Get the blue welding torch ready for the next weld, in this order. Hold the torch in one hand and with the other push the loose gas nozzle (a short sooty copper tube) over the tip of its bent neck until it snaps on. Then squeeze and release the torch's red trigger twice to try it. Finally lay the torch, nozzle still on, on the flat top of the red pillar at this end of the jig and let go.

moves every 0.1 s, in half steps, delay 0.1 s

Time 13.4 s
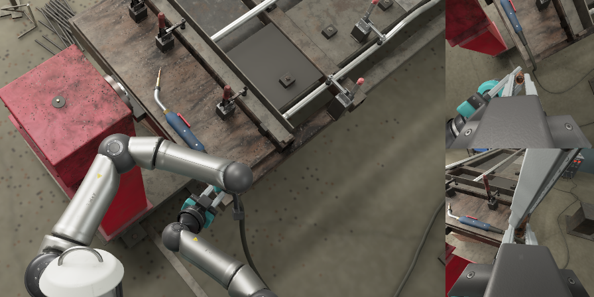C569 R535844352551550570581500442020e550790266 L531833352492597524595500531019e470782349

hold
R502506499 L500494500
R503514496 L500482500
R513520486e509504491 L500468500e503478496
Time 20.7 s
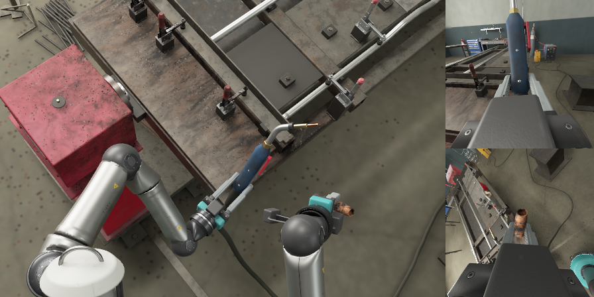C569 R585759317548575545490555417020e557746231 L549841356568503574574497432038e470796349

R498518517 L547496448525532471500e502566483
R497516515 L542494451524530472500e501560481
R497514511 L533494460519524476500e500550482
R497508506 L524494472514516484500e506530486
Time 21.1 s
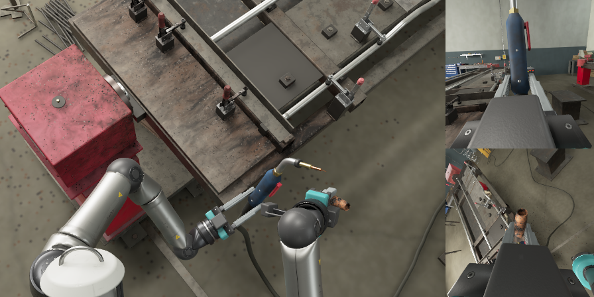C569 R584763321548575545490555417020e557748234 L559841345581476554555499417038e471810345

R499504503 L511494487506508490500e507512492
L504494495503504496500
hold
R497498499 L500494500501500497500
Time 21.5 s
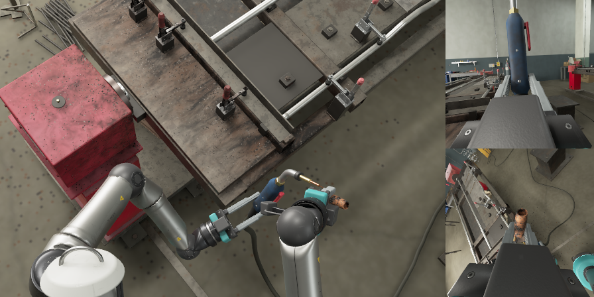C569 R584764322548575545490555417020e557748235 L561841343583470548550500414038e471814343

hold
hold
hold
R496498497 L500492500503500496500
